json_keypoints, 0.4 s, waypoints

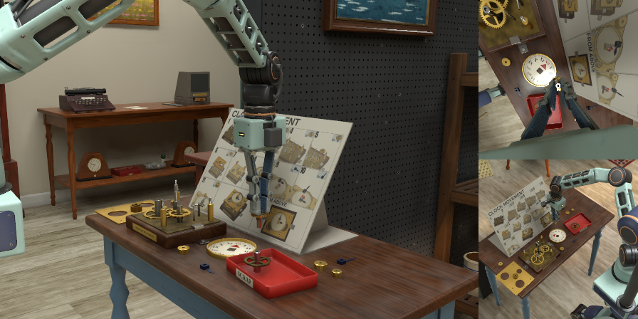R 577 -17 101, 2 0 -100, 100 8 2, 11. Base. Camera -32 -847 395, 55 81 -19, 83 -56 1
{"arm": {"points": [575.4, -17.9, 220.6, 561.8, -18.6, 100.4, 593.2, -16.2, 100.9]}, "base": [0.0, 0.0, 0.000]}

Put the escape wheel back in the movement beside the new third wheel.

{"arm": {"points": [519.7, 106.6, 274.4, 507.3, 105.9, 154.2, 535.3, 108.0, 154.6]}, "base": [-0.1, 0.0, 0.000]}
